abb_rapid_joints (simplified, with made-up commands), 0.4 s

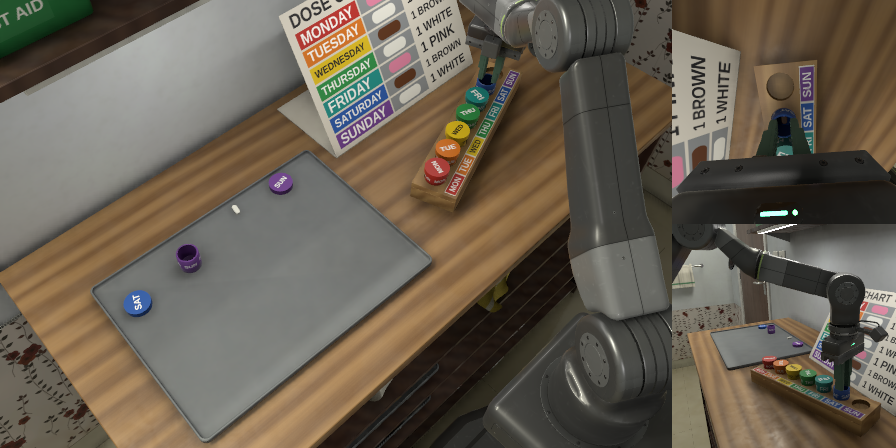R joints 30 59 48 0 73 -140, 614 -392 921, 0 0 -100, -94 -34 0, 17. Torso joints 451. Base. Camera 45 540 1856, 44 -39 -81, -68 -74 -2
MoveAbsJ [29.8,58.8,47.8,0.1,73.0,-139.6], v10, fine, tool0;
g_MoveTo 17.3;
Set_torso [451.5];
Set_base [0.0,0.0,0.0];

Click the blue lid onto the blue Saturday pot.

MoveAbsJ [29.3,57.7,48.1,0.1,73.9,-139.1], v20, fine, tool0;
Set_base [0.0,-0.1,0.0];
